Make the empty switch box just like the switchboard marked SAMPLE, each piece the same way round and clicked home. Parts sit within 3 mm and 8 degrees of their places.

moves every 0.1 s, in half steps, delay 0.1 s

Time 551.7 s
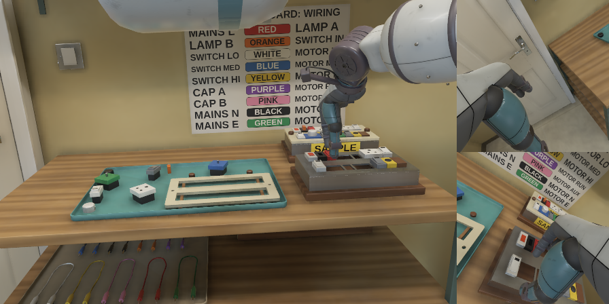C518 R552569473500600500510499599036t522519653i521597655m508554592e612497350 L301527419499600500503500400119t521514652i530370654m506370654e295537300

R367498520500510500500
R367500520500510498500
R367502520500510498500
R365500520500510500500e430556591
R367498520500510500500e421548591
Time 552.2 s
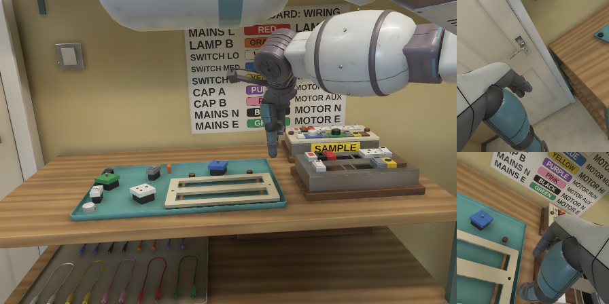C518 R518569478500600501520499598036t522519653i521597655m508554592e597512372 L301527419499600500503500400119t521514652i530370654m506370654e295537300

R365502520498512500500e413548592
R367500522500512500500e404546589
R367502520500510500500e398542584
R367500520500510498500e393538579
R365502520500510498500e387532578
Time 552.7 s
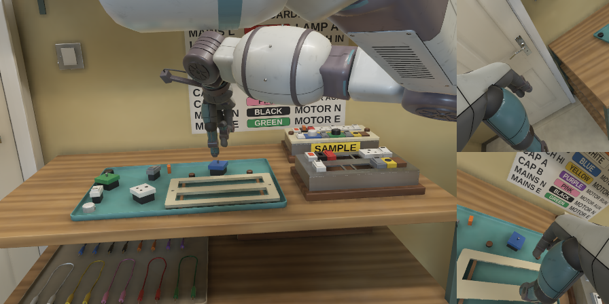C518 R481569484500600500531500595036t522519653i521597655m508554592e573523394 L301527419499600500503500400119t521514652i530370654m506370654e295537300

R366506518500512500500e382530571
R367504520500510500500e379524565
R367502520502510500500e376520558
R367506520502510500500e373516554
R368508518500512500500e370512547
